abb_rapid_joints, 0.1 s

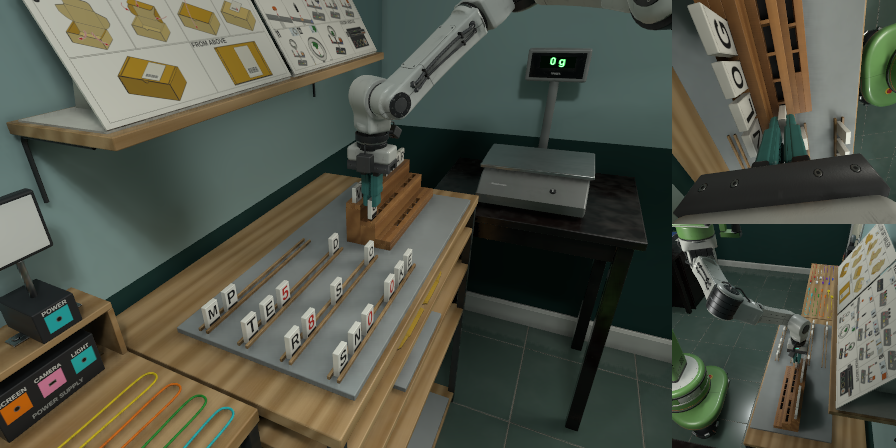R joints 66 95 -126 112 80 -54 -35, 764 -198 120, 0 0 -100, -99 12 0, 9. Torso joints 549. Base. Camera 511 657 520, 33 -83 -46, -94 -35 -4
MoveAbsJ [65.6,95.1,-126.4,112.0,80.0,-54.3,-35.0], vmax, fine, tool0;
g_MoveTo 8.9;
Set_torso [549.0];
Set_base [0.0,0.0,0.0];

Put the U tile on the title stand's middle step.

MoveAbsJ [65.4,94.4,-126.8,111.5,79.4,-54.2,-35.0], vmax, fine, tool0;
g_MoveTo 0.0;
